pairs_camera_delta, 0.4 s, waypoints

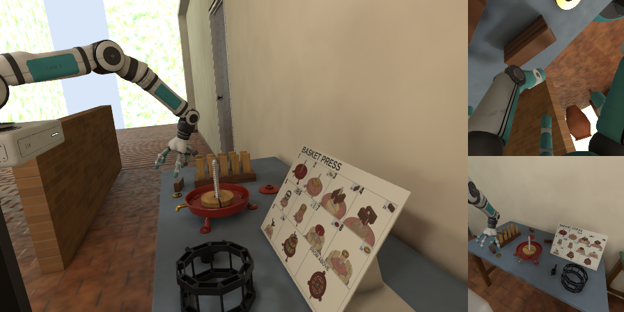R -275 55 1307, -33 91 25, -94 -33 -3, 97, tips 0 -14 147, 110 -36 130, 46 63 146, -45 63 146, -110 -36 130. Base. Camera 470, -7 -96 -26

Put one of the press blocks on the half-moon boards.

position x=+3 y=+4 z=+4 rotation rx=+0.4 ry=+0.0 rz=-0.4 grip=-1 thumb thumb_x=+0 thumb_y=+0 thumb_z=+0 index index_x=+1 index_y=-1 index_z=-1 middle middle_x=+0 middle_y=+0 middle_z=+0 ring ring_x=-1 ring_y=+0 ring_z=+0 little little_x=-1 little_y=-1 little_z=-1 | base forward=+0 left=+0 turn_left=+0.0
